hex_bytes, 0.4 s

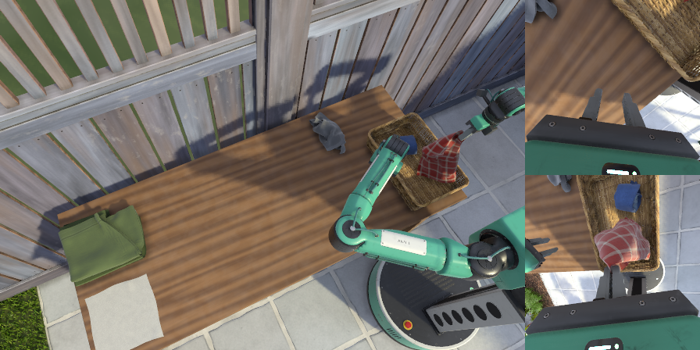R 756 1166 718, -27 96 -4, 87 26 42, 2. L 473 1325 637, 0 100 -1, 83 0 -56, 36. Base. Camera 2326, 1 90 43, 100 -1 0

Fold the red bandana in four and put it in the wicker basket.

9027595909098A881DFA8800800800800800800ACC800800800
